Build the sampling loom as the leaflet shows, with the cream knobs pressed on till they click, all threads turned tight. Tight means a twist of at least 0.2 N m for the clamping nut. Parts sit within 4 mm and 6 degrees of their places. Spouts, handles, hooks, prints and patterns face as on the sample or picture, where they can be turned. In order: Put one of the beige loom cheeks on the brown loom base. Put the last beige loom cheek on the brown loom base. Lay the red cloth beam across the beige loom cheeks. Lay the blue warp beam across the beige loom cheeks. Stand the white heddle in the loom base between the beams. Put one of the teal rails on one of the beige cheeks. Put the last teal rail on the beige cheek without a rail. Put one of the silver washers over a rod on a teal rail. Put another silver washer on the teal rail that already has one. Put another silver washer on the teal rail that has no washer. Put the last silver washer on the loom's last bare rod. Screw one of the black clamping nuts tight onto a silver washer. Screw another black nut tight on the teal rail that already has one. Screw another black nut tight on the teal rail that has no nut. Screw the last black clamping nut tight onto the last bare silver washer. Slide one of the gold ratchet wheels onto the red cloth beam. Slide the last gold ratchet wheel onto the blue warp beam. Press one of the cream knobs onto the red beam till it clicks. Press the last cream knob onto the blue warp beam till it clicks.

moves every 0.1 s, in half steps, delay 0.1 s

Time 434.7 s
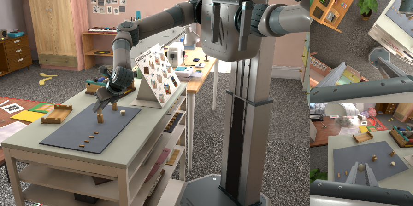C523 R433640571448571548568500573024e468565620 L558557498500600500456500590128e628529469

hold
R500488504
hold
hold
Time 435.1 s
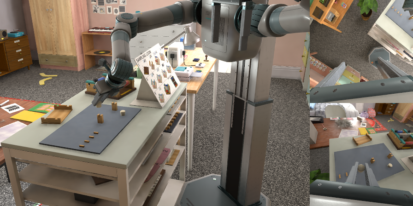C523 R433634572449571548568500573024e467557620 L558558498500600500456500590128e628529469

hold
hold
B500499494
B499497484
B498494471
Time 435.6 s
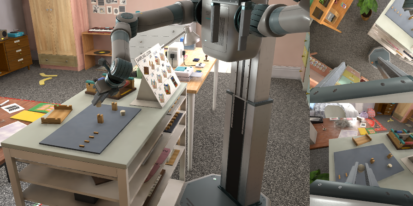C523 R433634573449571549569500572024e467557620 L557558498499600500457499590128e627529469

B498492459
B497490448
B496489439
B496487431
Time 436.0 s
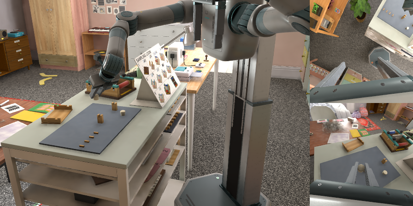C523 R425634598456571555578500563024e465557638 L539558508500600500468499595128e608529470

B496486425
B495485421
B494485418
B495485417
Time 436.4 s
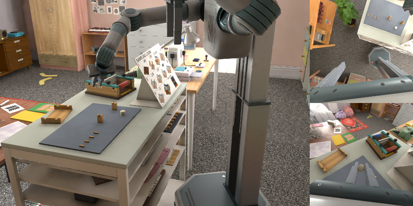C523 R421634642468571563589500545024e468557671 L513558529500600501489499599128e573529477

B495485419
B495485422
B495486427
B496488434
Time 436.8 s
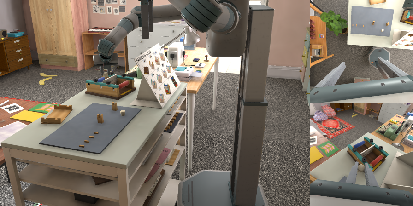C523 R427634688484571569597500523024e480557706 L491558558500600500512500599128e537529493

B497490443
B497492453
B498493464
B499495476
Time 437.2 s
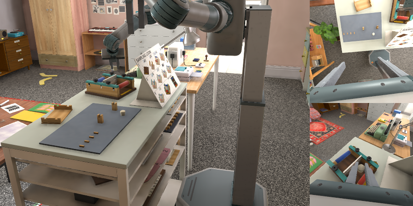C523 R436634718494571570600500508024e493557729 L480557580500600500527500596128e514529510

B500498489
hold
hold
hold
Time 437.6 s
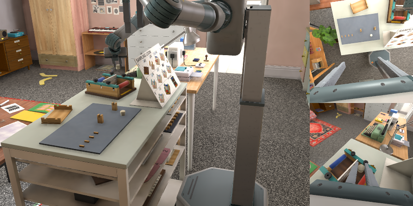C523 R439634724497571570600500505024e497557735 L478558584500600500530500595128e508529515

hold
hold
hold
hold
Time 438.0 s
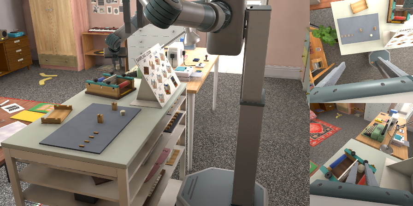C523 R439634724497571570600500505024e497557735 L478557584500600500530500595128e508529515

hold
E501500
E514500
E541500
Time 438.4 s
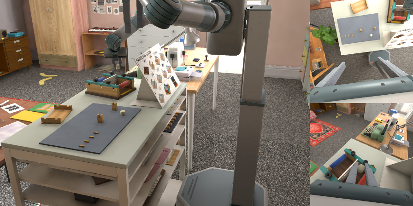C523 R439634724497571571600500505024e497557735 L478558584500600501530500595128e508529515

E576501
E608501
E628502
E631502
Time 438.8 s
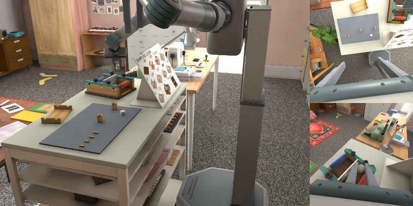C523 R439634724496571570600500505024e497557735 L478557584500600500530500595128e508529515

E616501
E585501
hold
hold
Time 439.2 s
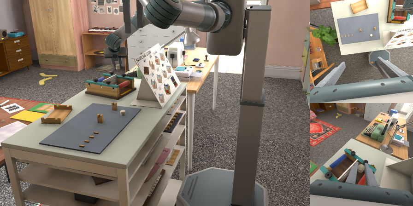C523 R439634724496571570600500505024e497557735 L478558584500600501530500595128e508529515

hold
hold
hold
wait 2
R511502509490506501500 L495508520500494500460
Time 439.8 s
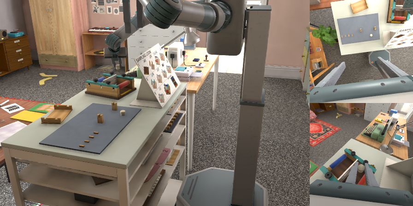C523 R439634724497571570600500505024e497557735 L478558584500600501530500595128e508529515

R517508519478510499500 L487520539500488500460
R526514528466516498500 L475538568500480500460
R530518534458520497500 L464550593500474500460
R532520536454524497500 L455560611500468500460
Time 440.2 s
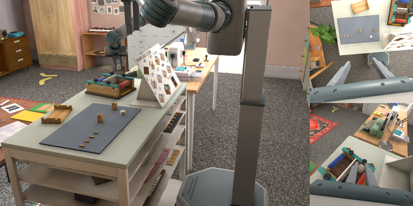C523 R441636726500578563600500500024e498557741 L475561589500600500524500597070e505529517

R532520536454526497500 L450568620500464500460
R532518534452526499500 L448572624500462502460e415488582
R532516532452524499500 L446574624500462502484e416488590
R532514532452524499500 L446574626502462502500
